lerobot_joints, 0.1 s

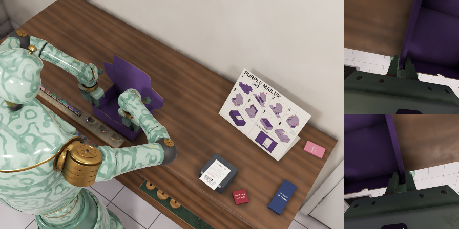R joints 60 26 -84 97 91 -103 102, 410 -95 76, 0 -1 -100, 0 -100 1, 19. L joints 76 32 -105 100 93 -82 97, 408 134 72, 0 0 -100, -1 -100 0, 19. Torso joints 423. Base. Camera -211 -731 1493, 46 32 -83, 59 -80 2
{"right_j1.pos": 60.2, "right_j2.pos": 26.2, "right_j3.pos": -83.6, "right_j4.pos": 96.7, "right_j5.pos": 91.2, "right_j6.pos": -102.9, "right_j7.pos": 102.2, "right_grip.pos": 17, "left_j1.pos": 76.0, "left_j2.pos": 31.9, "left_j3.pos": -105.0, "left_j4.pos": 100.0, "left_j5.pos": 93.2, "left_j6.pos": -81.9, "left_j7.pos": 96.6, "left_grip.pos": 17, "t1.pos": 422.8, "forward.pos": 0.0, "left.pos": 0.0, "turn_left.pos": 0.0}

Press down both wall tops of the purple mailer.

{"right_j1.pos": 64.0, "right_j2.pos": 25.6, "right_j3.pos": -83.2, "right_j4.pos": 97.5, "right_j5.pos": 96.6, "right_j6.pos": -106.4, "right_j7.pos": 104.6, "right_grip.pos": 17, "left_j1.pos": 79.7, "left_j2.pos": 31.4, "left_j3.pos": -104.1, "left_j4.pos": 101.0, "left_j5.pos": 98.4, "left_j6.pos": -85.2, "left_j7.pos": 97.7, "left_grip.pos": 17, "t1.pos": 422.8, "forward.pos": 0.0, "left.pos": 0.0, "turn_left.pos": 0.0}
